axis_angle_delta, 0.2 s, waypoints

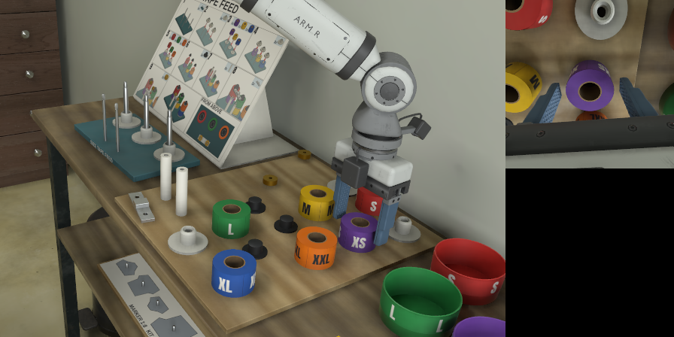R 611 -467 863, -1 0 -100, 8 -100 0, 75. Camera 41 -984 1319, 51 73 -45, 84 -54 7

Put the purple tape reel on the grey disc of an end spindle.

position: 0.0 0.0 -0.6; rotation: -0.94 -0.34 -0.06 0.3; gripper: 4.9
